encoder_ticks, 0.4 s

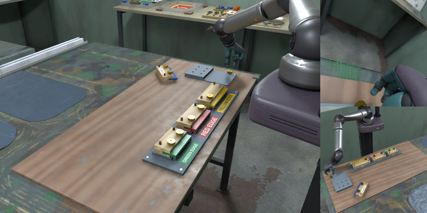R joints 63 82 51 59 79 -68 -71, 508 -496 55, 0 0 -100, -25 -97 0, 19, tips 15 23 124, 15 71 126, 6 43 74, -10 40 66, -21 39 60. Torso joints 777. Base. Camera -96 808 602, 55 -67 -50, -77 -64 1
2760,2984,2627,2722,2949,1269,1235,19,15,23,124,15,71,126,6,43,74,-10,40,66,-21,39,60,777,0,0,2048

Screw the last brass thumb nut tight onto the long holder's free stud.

2754,2997,2623,2709,2947,1273,1241,19,15,23,125,15,71,125,6,43,74,-10,41,65,-21,39,60,776,0,0,2048
